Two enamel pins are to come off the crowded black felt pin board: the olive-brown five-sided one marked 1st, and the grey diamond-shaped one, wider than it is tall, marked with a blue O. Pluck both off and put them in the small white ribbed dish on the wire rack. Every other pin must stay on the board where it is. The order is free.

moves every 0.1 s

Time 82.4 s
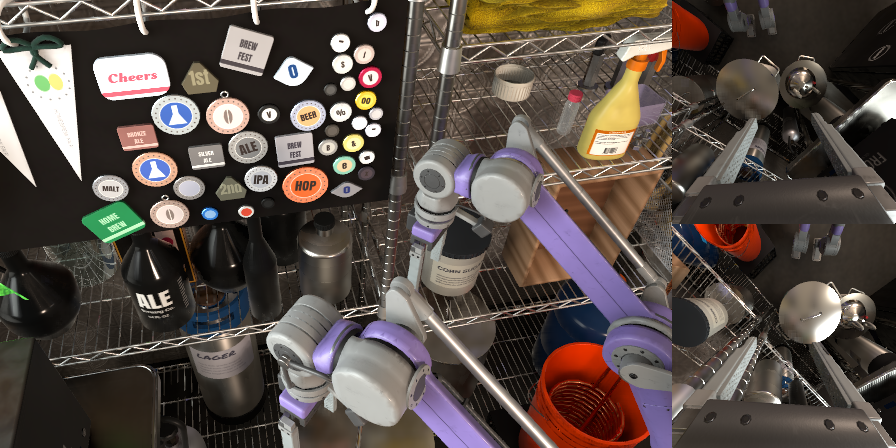C546 R540701413500600500445500417080e614681365 L492701340500600500445500417080e566681291

hold
R500497500e500497500 L500497500e500497500
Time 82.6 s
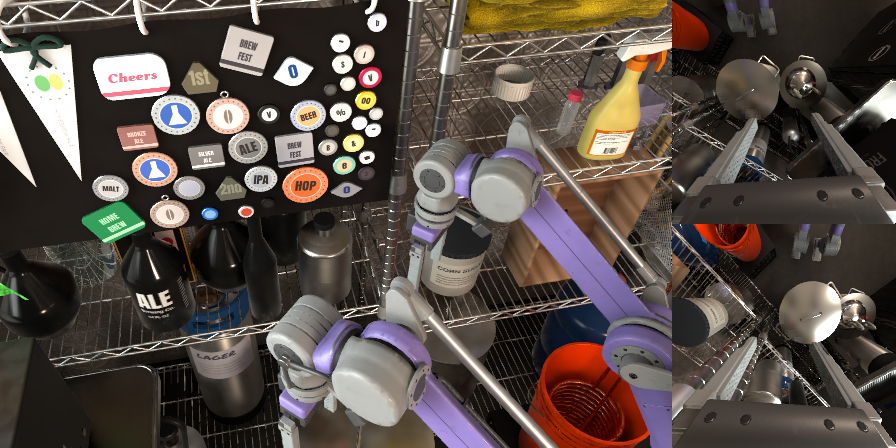C546 R540701413500600500445500417080e614681365 L492701340500600500445500417080e566681291

R500490500e501489499 L500491500e501489499
R499482500e502479498 L499482501e502480499
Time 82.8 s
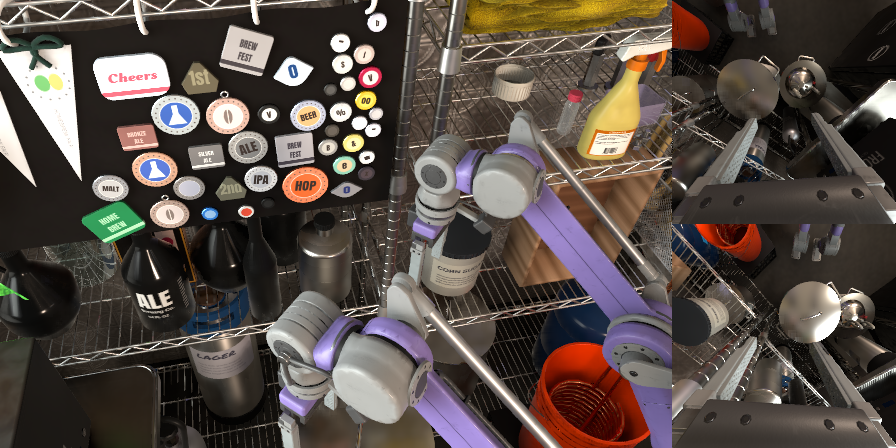C546 R540698413500600500445500417080e614680365 L492698339500600500445500417080e566679291

R498476501e502473498 L498475501e501474499
R498471501e501471499 L498471501e501471500
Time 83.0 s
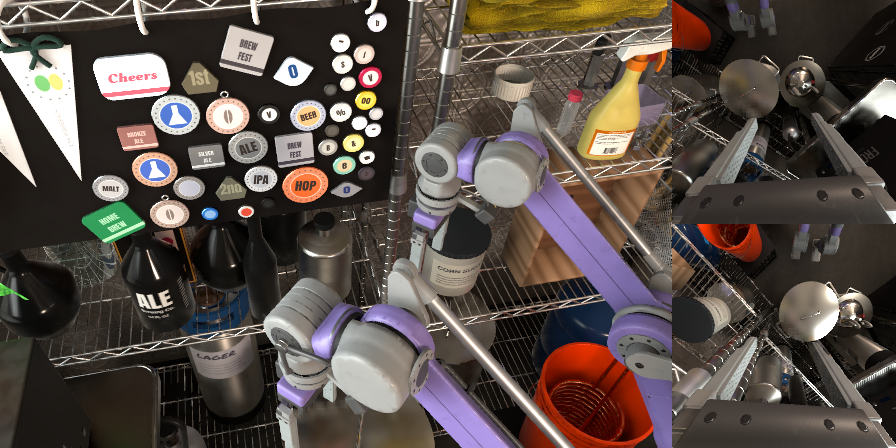C546 R540692414500600500445500417080e613675365 L492692340500600500445500417080e565674291

R499473501500500501500e506467496 L499473501e506467496
R500476500e510464494 L500476500500500501500e509465494
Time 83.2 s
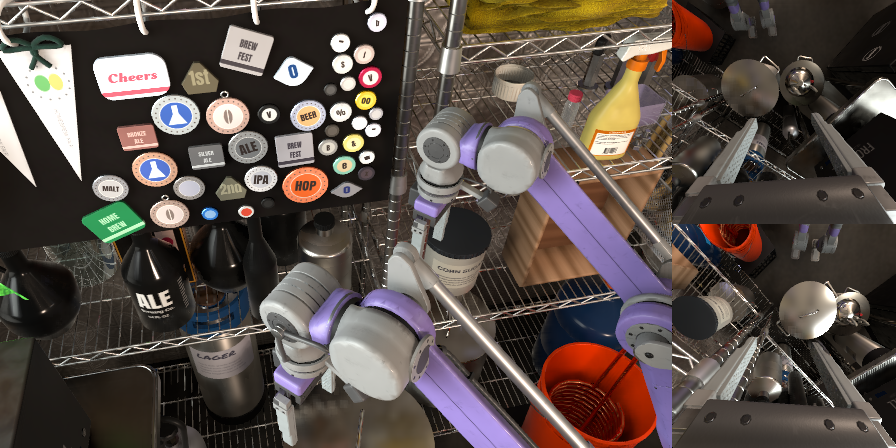C546 R540686414499600500445500417080e614668365 L491686340500600500445500417080e566668291

R500479500e510465493 L500479500e512463492
R500481500e510465493 L500481500e511464493
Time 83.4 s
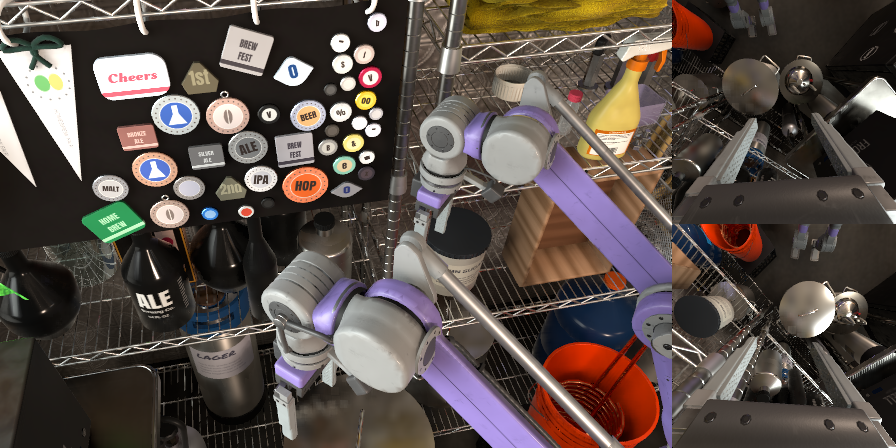C546 R540681414499600500445500417080e616660363 L492681340499600500445499417080e568660289

R499483500e511464493 L499483500e511465493
R500489500500500499500e512465492 L500489500500500499500e512465492
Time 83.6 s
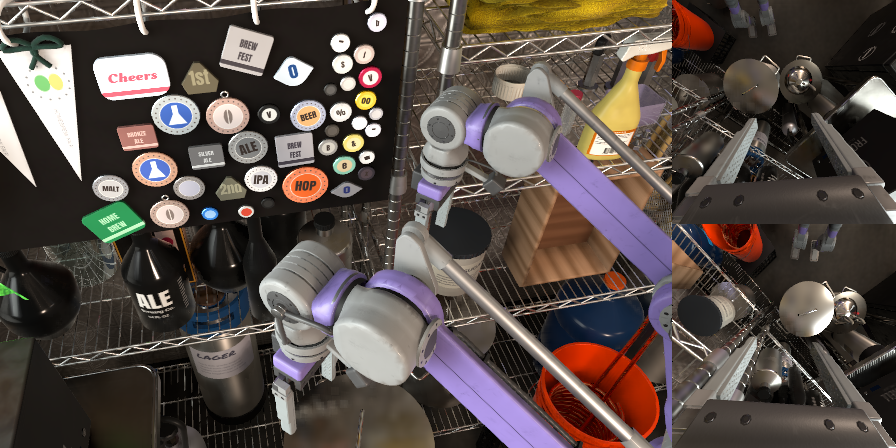C546 R540678414499600500445500417080e619653362 L491678340499600500445499417080e570652288

R502497499e510475493 L502497499e510475493
R502502499
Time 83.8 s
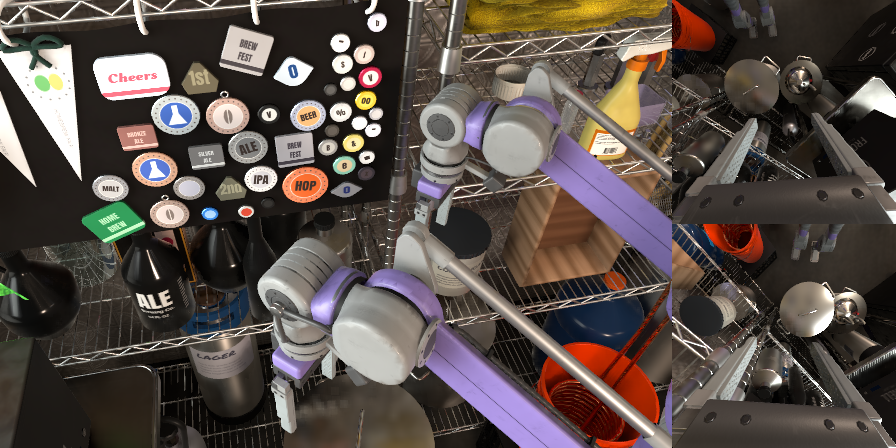C546 R540678414500600500445500417080e621646360 L491678340499600500445500417080e573646286

hold
hold
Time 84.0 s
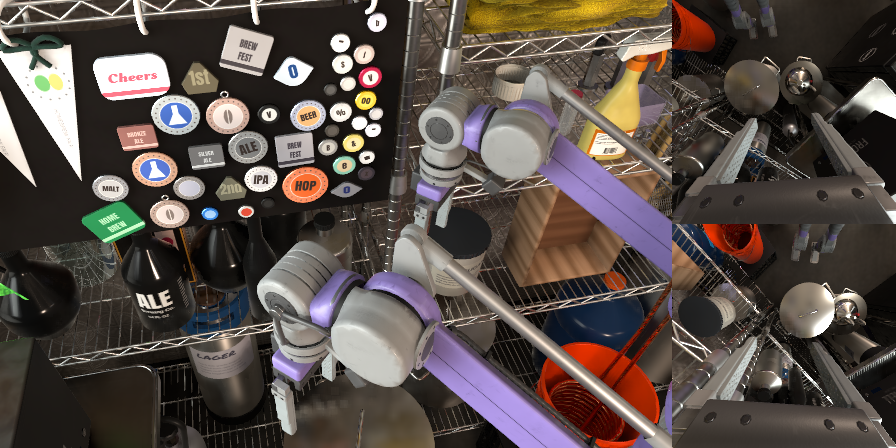C546 R540678413500600500445500417080e622646360 L492678340500600500445500417080e574646286

R501496499500500500500 L501497499500500500500
L498499501
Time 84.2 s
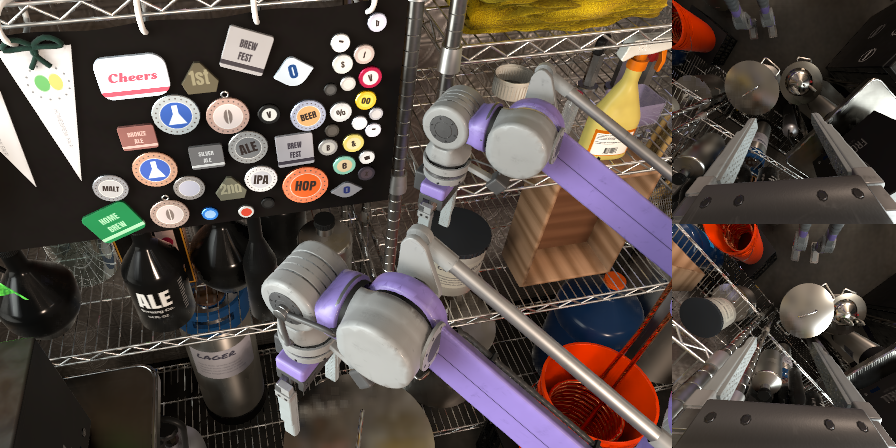C546 R541678413500600500445500417080e621646360 L492678339500600500445500417080e573646286

R495501503503499499500
R495501504508497499500
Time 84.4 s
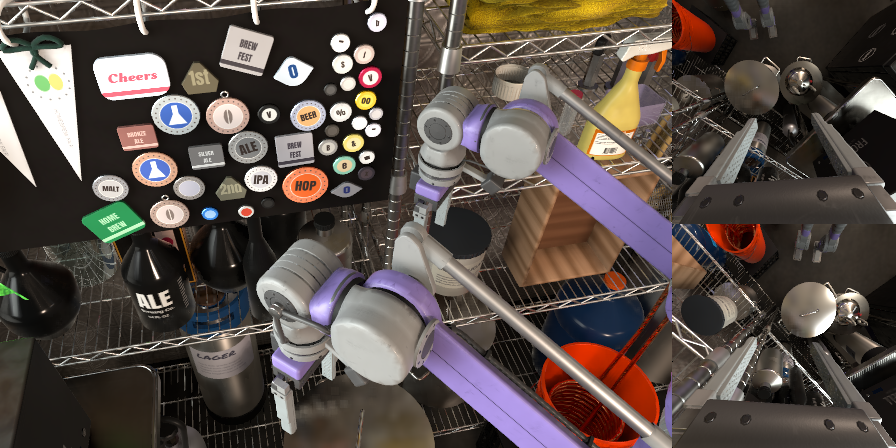C546 R539678414501600503446503416080e621646360 L492678340500600500445500417080e573646286

R495500504513495498500
R492500506518493497500
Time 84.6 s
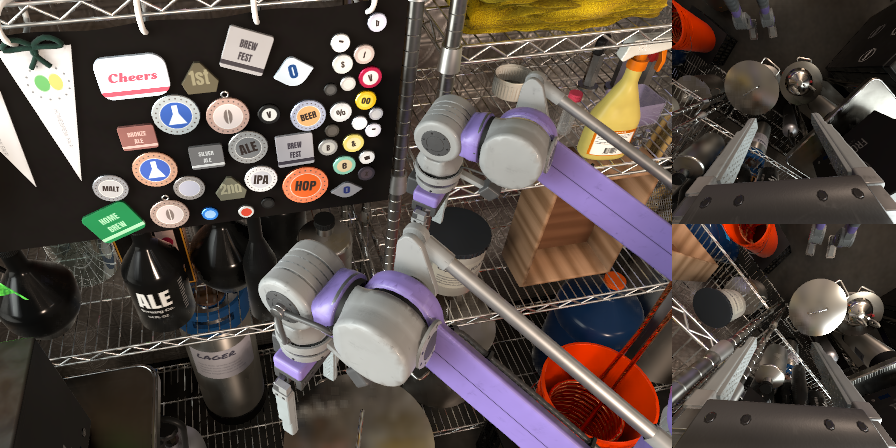C546 R538678415502599514450513415080e622646358 L492678339500600500445500417080e573646286

R486500509523491496500
R483499511527489495487
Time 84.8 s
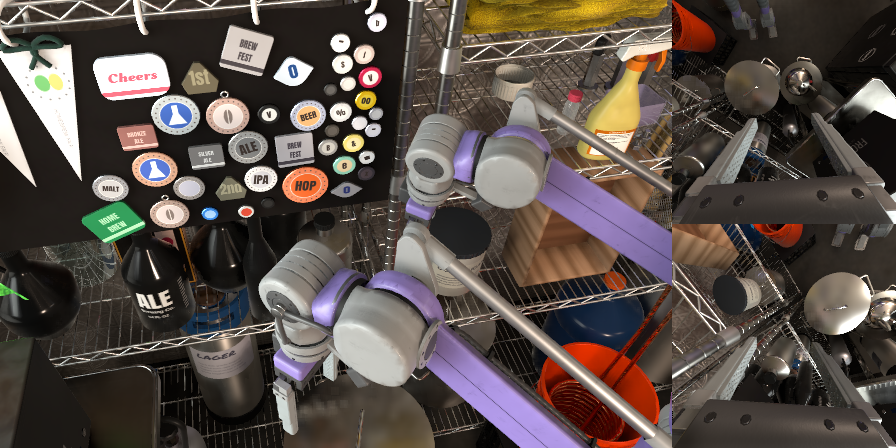C546 R535678417504595532457531415080e622645356 L492678340500600500445500417080e573646286

R481497511530488495500
R481495510531487495473
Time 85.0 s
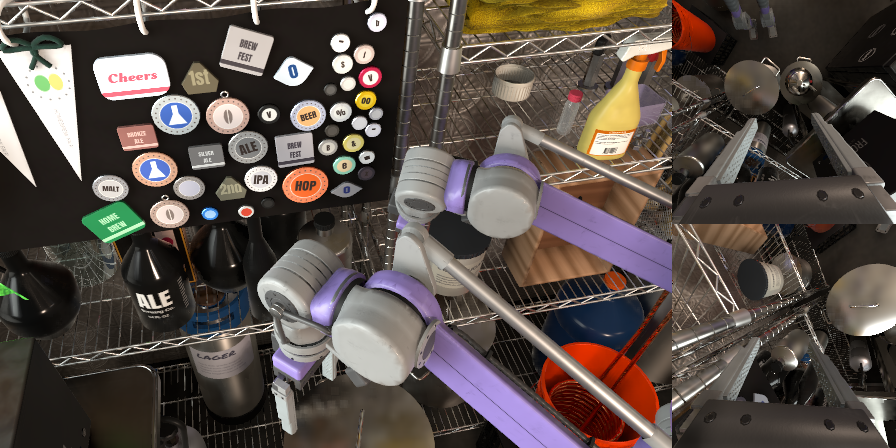C546 R531678420503585553466551421064e624644354 L492678340500600500445500417080e573646286

R480494509531487494500
R479492508532488494485
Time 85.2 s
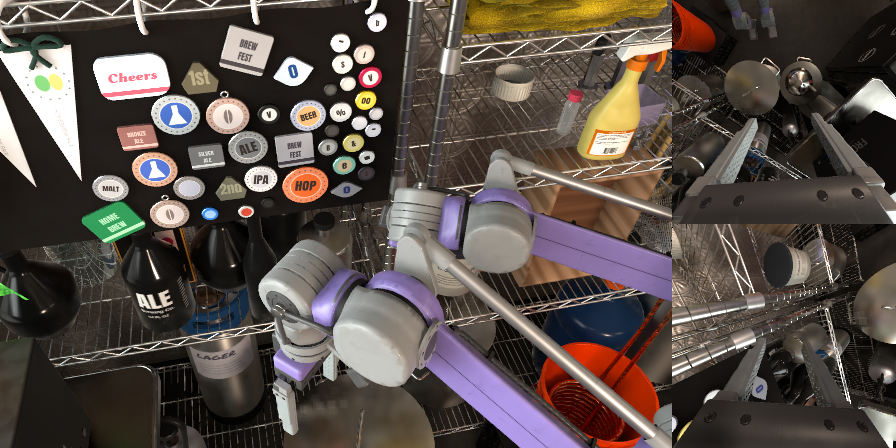C546 R527677421501570572476570432046e625644352 L492678339500600500445500417080e573646286

R477491507532488495500
R477490505531488495500
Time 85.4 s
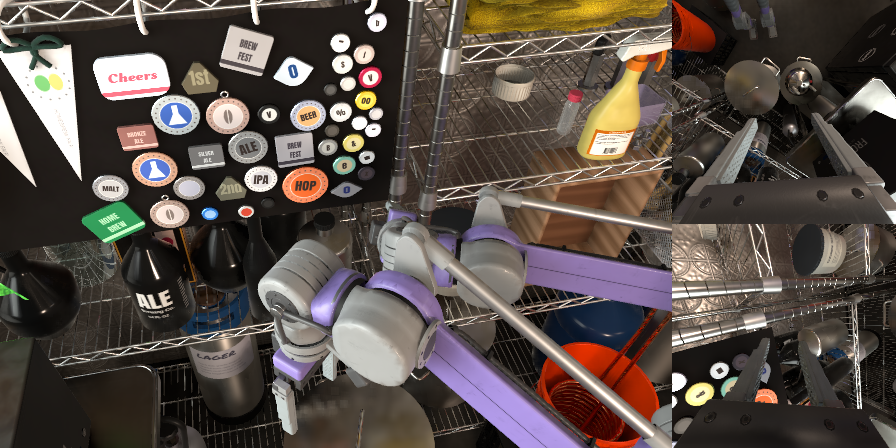C546 R521675423496551586485585449042e626644350 L492678339500600500445500417080e573646286

R478489503531489494500
R478489501530490494500
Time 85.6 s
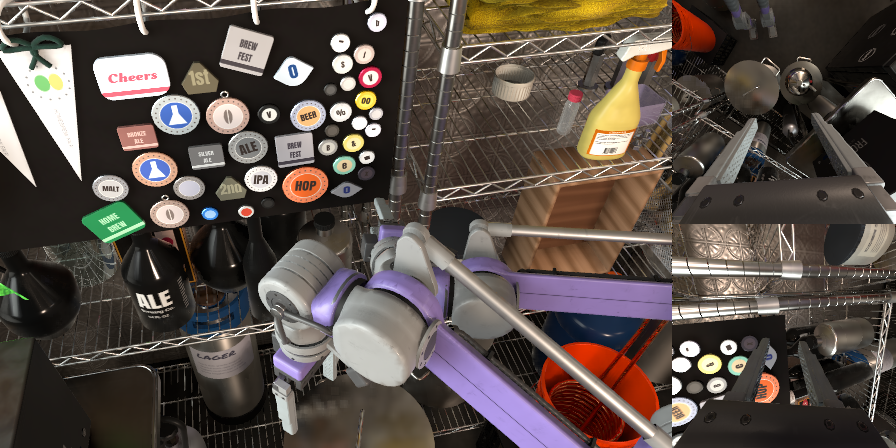C546 R517672423491531595492595469042e626644350 L492678339500600500445500417080e573646286

R480490499526491495500
R484492498521492496500
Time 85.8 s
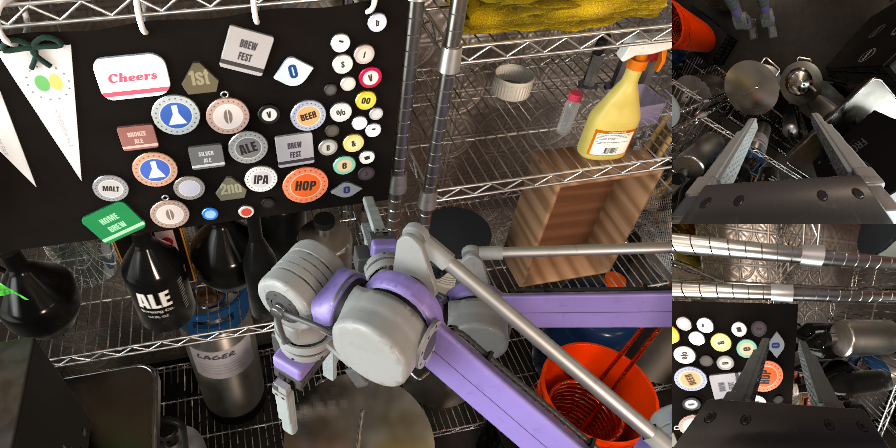C546 R513670423485513598497599486042e624644350 L492678339500600500445500417080e573646286

R489494499516494497500
R492495499511496498500
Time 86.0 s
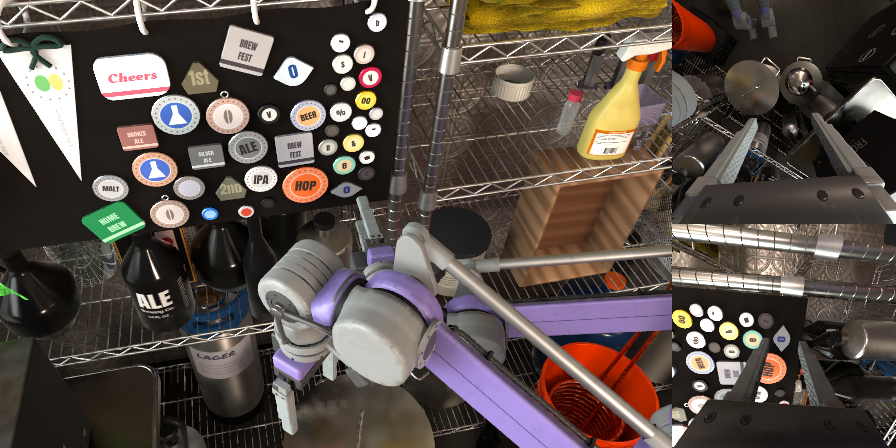C546 R510669423482503598500600497042e623644350 L492678340500600500445500417080e573646286

R495497499506498499500
hold
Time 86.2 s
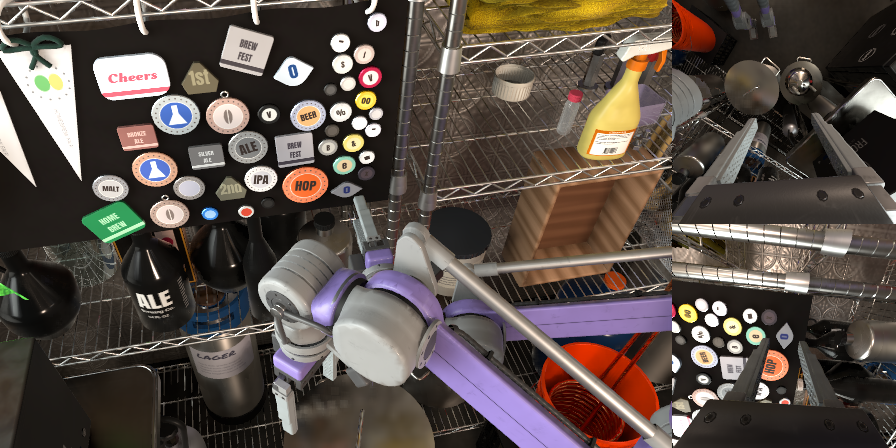C546 R509669422481500598501600500042e622645350 L492678340500600500445500417080e573646286

hold
hold
R498501506
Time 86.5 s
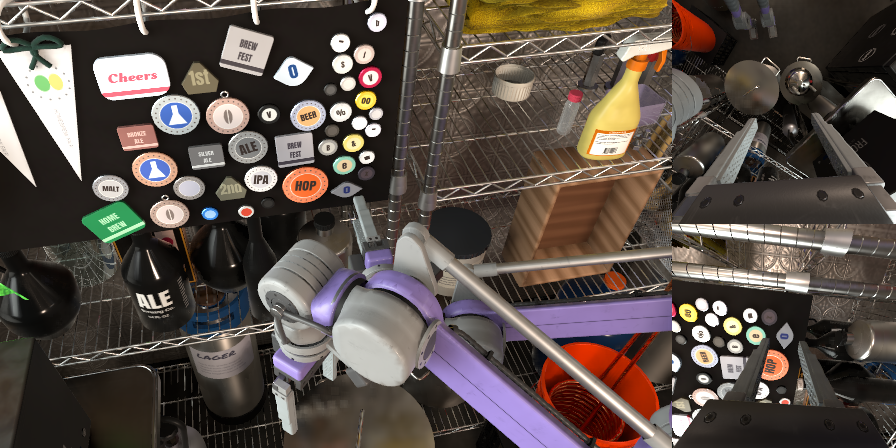C546 R510669422481500598501600500042e622645350 L492678340500600500445500417080e573646286

R494501513
R492501519
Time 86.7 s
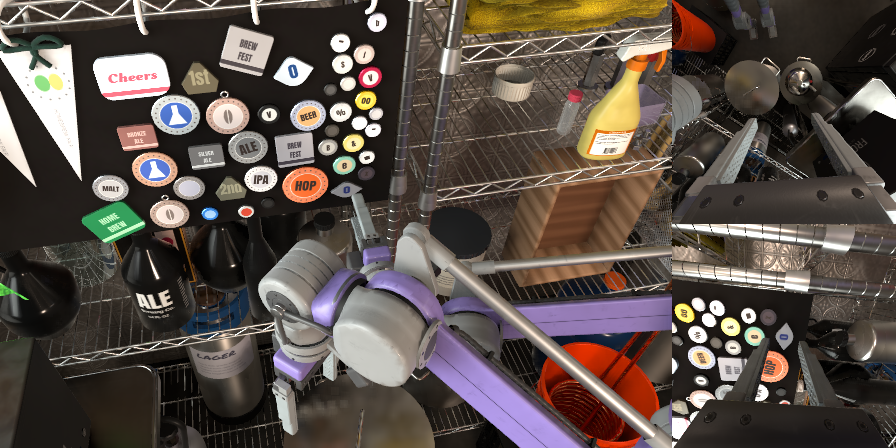C546 R508669425481500598500600500042e620645350 L492678339500600500445500417080e573646286

R491501521
R493500519
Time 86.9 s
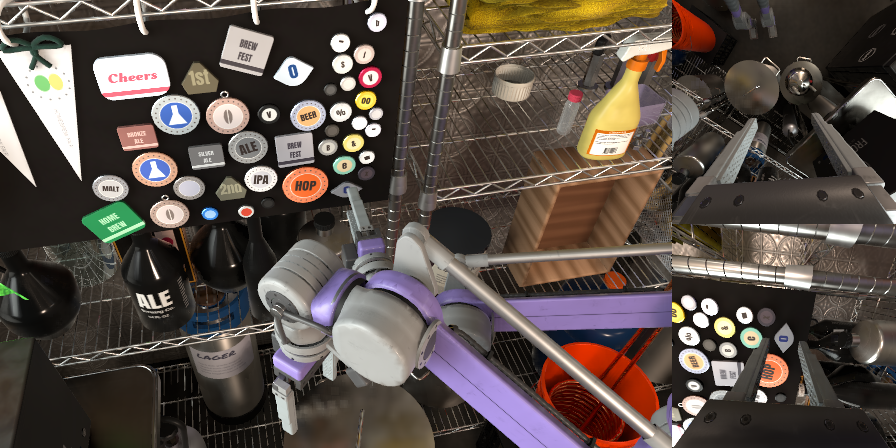C546 R506669430481500598500600500042e618646351 L492678340500600500445500417080e573646286

R496500516
R497500512
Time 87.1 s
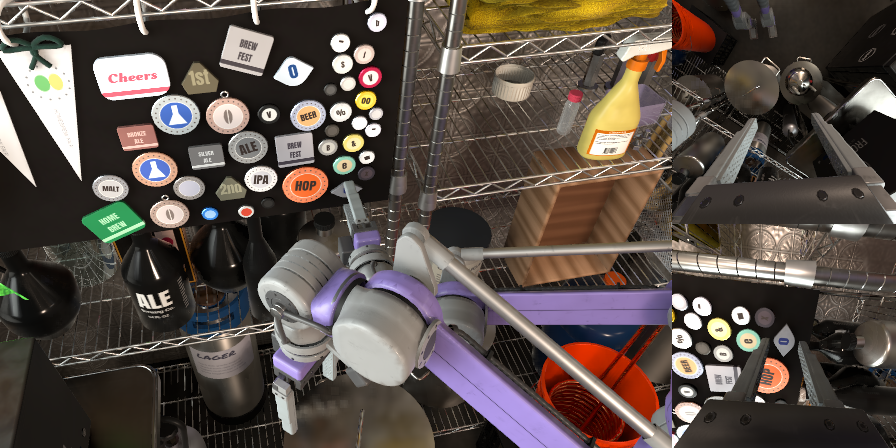C546 R505669433481500598500600500042e617646352 L492678340500600500445500417080e573646286

R498500510
R498500507
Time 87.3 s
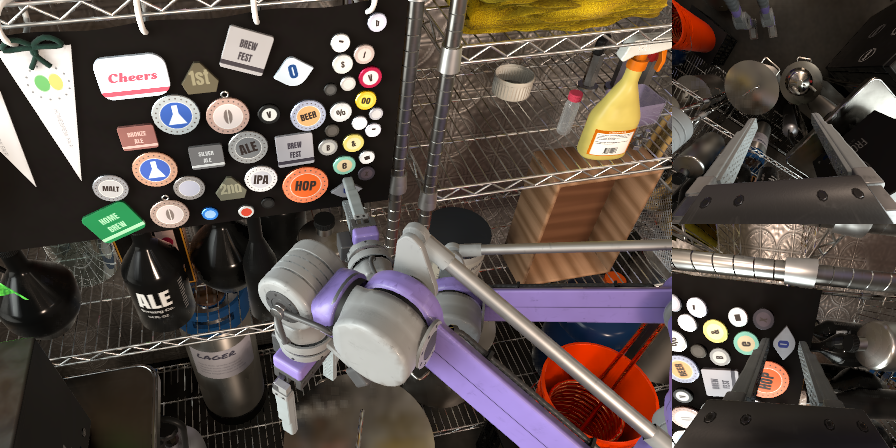C546 R505669435481500598500600500042e616647353 L492678340500600500445500417080e573646286

R499500505
R500500503
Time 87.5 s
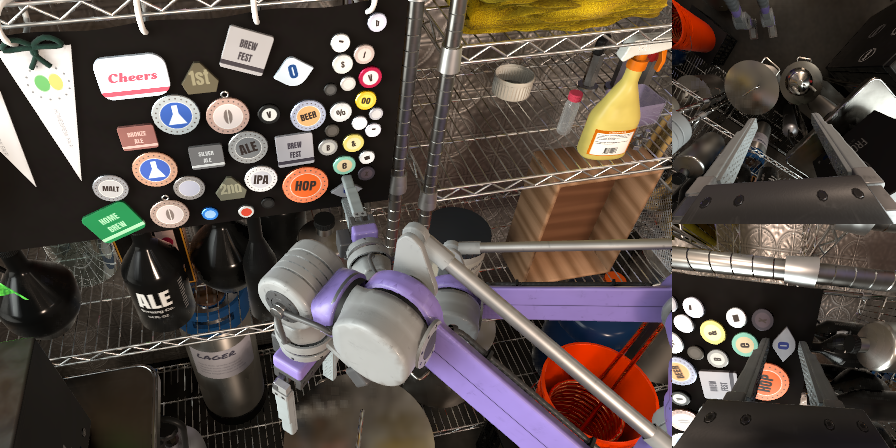C546 R505669437481500598500600500042e616647353 L492678340500600500445500417080e573646286

hold
hold
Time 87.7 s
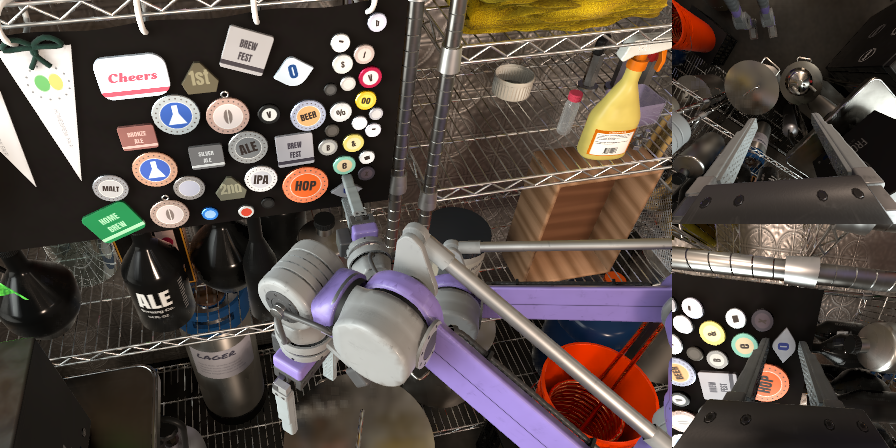C546 R505669437481500598500600500042e616647353 L492678339500600500445500417080e573646286

R500500501499500501460
R500500501499500501460
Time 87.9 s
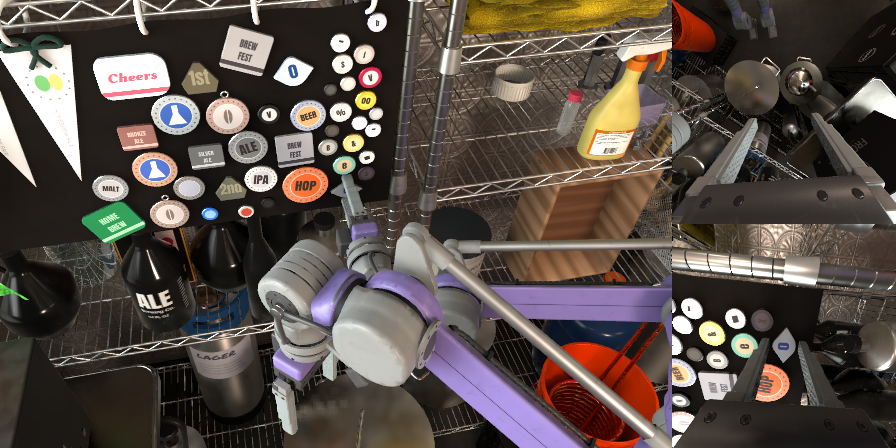C546 R505669437481501598500600499037e616647353 L492678339500600500445500417080e573646286

R500500501500500500460
R500499501500500500467
